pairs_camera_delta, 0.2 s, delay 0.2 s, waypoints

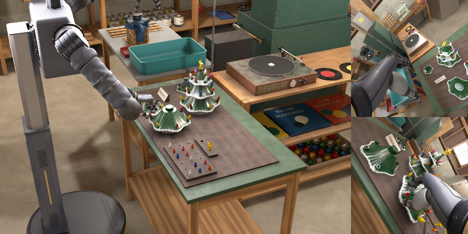R -129 -17 2273, 35 82 45, 65 -56 52, 29, tips 15 25 125, 24 68 125, 6 69 125, -10 42 59, -22 40 53. L -142 -545 2315, 0 86 52, -94 19 -30, 96, tips 15 12 123, 21 -106 124, 4 -106 125, -13 -107 122, -28 -104 102. Base. Camera 2037, -1 -86 -52

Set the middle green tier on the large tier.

R: position x=-9 y=-28 z=-4 grip=+14 thumb thumb_x=+0 thumb_y=-7 thumb_z=+0 index index_x=+0 index_y=+8 index_z=+0 middle middle_x=+1 middle_y=+6 middle_z=+1 ring ring_x=+0 ring_y=-1 ring_z=+5 little little_x=+0 little_y=-1 little_z=+3 | L: position x=+0 y=+0 z=+0 | base forward=+0 left=+0 turn_left=+0.0
